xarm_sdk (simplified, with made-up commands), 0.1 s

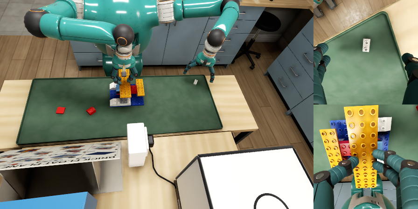R 477 -11 121, 0 -1 -100, 0 -100 1, 22, tips 0 -20 145, 12 19 146, -12 19 147. L 417 373 65, -1 0 -100, 50 87 -1, 126, tips 0 72 146, 12 -71 147, -12 -71 147. Base. Camera 1027 -29 778, -52 18 -83, 15 98 12
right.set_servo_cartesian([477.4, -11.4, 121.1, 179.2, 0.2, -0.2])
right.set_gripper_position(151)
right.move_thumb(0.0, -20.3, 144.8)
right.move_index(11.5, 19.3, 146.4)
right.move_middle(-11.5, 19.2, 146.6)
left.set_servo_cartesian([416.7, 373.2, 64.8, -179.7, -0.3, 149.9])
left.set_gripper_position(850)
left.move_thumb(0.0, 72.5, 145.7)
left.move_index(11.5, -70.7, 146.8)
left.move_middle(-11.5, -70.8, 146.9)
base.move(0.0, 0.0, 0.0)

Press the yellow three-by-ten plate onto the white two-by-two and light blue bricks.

right.set_servo_cartesian([479.4, -12.9, 112.0, 179.2, 0.3, -0.2])
right.set_gripper_position(54)
right.move_thumb(0.0, -3.8, 137.9)
right.move_index(11.5, 6.3, 141.4)
right.move_middle(-11.5, 5.6, 141.6)
left.set_servo_cartesian([416.8, 373.2, 64.8, -179.7, -0.3, 149.9])
left.set_gripper_position(801)
left.move_thumb(0.0, 68.2, 145.6)
left.move_index(11.5, -66.4, 146.7)
left.move_middle(-11.5, -66.6, 146.8)
base.move(0.1, 0.0, 0.0)
